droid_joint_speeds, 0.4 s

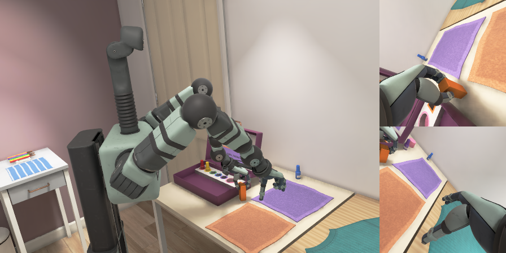R joints 137 16 30 111 16 3 -31, 521 -77 199, -1 0 -100, 86 51 -1, 81, tips 13 -11 103, 20 89 104, 5 90 105, -9 34 56. L joints 125 5 4 123 12 34 11, 469 227 65, -1 -1 -100, -98 -19 1, 21, tips 12 -22 104, 20 -55 105, 5 -56 105, -9 -34 51. Torso joints 756. Base. Camera 256 -1077 798, 1 95 -30, 99 -4 -11

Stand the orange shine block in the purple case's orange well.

[0.00, 0.00, 0.00, 0.00, 0.00, 0.00, 0.00, 0.00, 0.000, 0.000, 0.000, 0.000, 0.000, 0.000, 0.000, 0.000, 0.000, 0.000, 0.000, 0.000, 0.10, 0.01, 0.00, 0.05, 0.00, -0.05, -0.01, 0.93, 0.000, 0.000, 0.000, 0.000, 0.000, 0.000, 0.000, 0.000, 0.000, 0.000, -0.005, -0.008, 0.000, 0.000, 0.000, 0.000]
